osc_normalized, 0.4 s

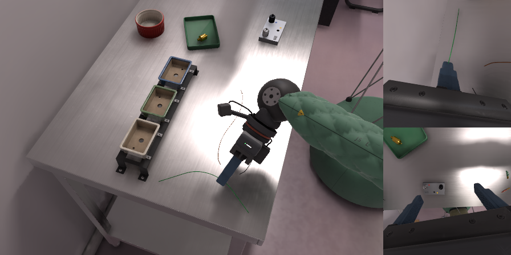R 641 7 201, 0 0 -100, 0 -100 0, 110. L 673 630 42, 44 60 -67, -13 -69 -71, 0. Camera 669 958 720, 12 -55 -83, -98 -17 -2

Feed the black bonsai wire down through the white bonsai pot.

[0.000, 0.001, 0.000, 0.000, 0.000, 0.000, -1.00, 0.000, 0.001, 0.000, 0.000, 0.000, 0.000, 0.56]
